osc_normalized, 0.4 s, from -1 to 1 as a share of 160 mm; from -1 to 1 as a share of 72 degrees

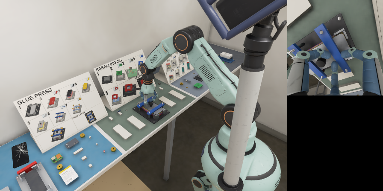R 516 -72 50, -1 2 -100, 40 -92 -2, 25, tips 0 -20 132, 21 12 132, -16 8 131. Base. Camera -95 710 839, 51 -62 -59, -78 -63 -1

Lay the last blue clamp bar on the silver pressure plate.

[0.000, 0.000, -0.036, 0.000, 0.000, 0.000, 0.86, 0.000, 0.000, 0.000, 0.000, 0.000, 0.000, 0.000, 0.000, 0.000, 0.000, 0.000, 0.000]
